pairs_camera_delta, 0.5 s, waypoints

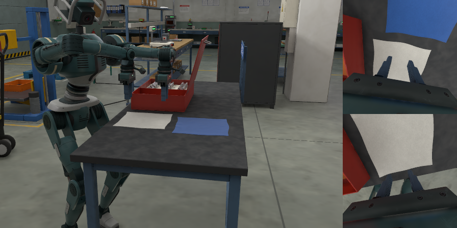R -217 -91 1675, -1 96 28, -19 27 -94, 43. L -33 -81 1644, -1 96 28, -19 27 -94, 43. Base. Camera 503, 1 -96 -28

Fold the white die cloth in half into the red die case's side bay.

R: position x=-15 y=+36 z=-5 grip=+3 | L: position x=-13 y=+37 z=-6 rotation rx=+0.0 ry=-0.4 rz=-0.1 grip=+3
